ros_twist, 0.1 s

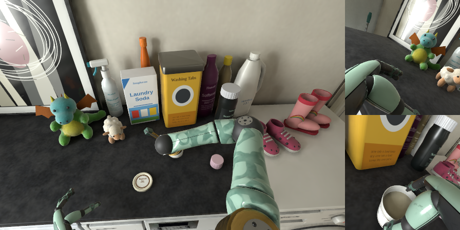R 384 -389 56, 33 -6 -94, -18 -98 0, 58, tips 13 6 105, 18 79 107, 3 74 105. L 462 -59 60, 32 -88 -34, -94 -34 0, 81, tips 13 10 103, 18 -89 104, 3 -90 105. Camera 113 -67 599, 50 -56 -67, -75 -67 0

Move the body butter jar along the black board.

right_twist: {linear: {x: 0.079, y: 0.185, z: 0.002}, angular: {x: -0.02, y: 0.01, z: 0.38}}
right_gripper: {position: 0.043}
right_thumb: {thumb_x: 0.000, thumb_y: 0.000, thumb_z: 0.000}
right_index: {index_x: 0.000, index_y: 0.000, index_z: 0.000}
right_middle: {middle_x: 0.000, middle_y: 0.000, middle_z: 0.000}
left_twist: {linear: {x: 0.000, y: 0.000, z: 0.000}, angular: {x: 0.00, y: 0.00, z: 0.00}}
left_gripper: {position: 0.081}
left_thumb: {thumb_x: 0.000, thumb_y: 0.000, thumb_z: 0.000}
left_index: {index_x: 0.000, index_y: 0.000, index_z: 0.000}
left_middle: {middle_x: 0.000, middle_y: 0.000, middle_z: 0.000}
